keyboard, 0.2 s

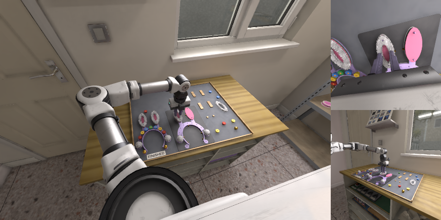R 77 557 458, 0 100 0, 97 0 25, 20. Base. Camera 599, 0 75 66, 100 0 0

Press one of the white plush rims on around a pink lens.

> r17
